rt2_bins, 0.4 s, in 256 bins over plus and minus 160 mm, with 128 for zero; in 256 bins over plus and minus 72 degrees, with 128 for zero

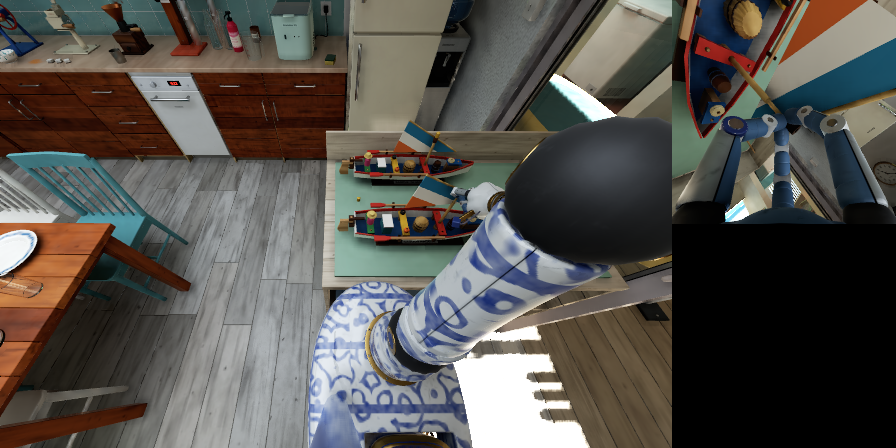R 435 -215 1091, 74 4 -68, 67 8 74, 3, tips 0 -5 141, 10 3 144, -12 3 144. Base. Head 0 57. Camera 10 151 1594, 55 0 -84, 0 -100 0

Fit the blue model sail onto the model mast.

0 128 128 123 127 128 128 255 128 128 128 128 128 128 128 128 128 128 128 128 128 128
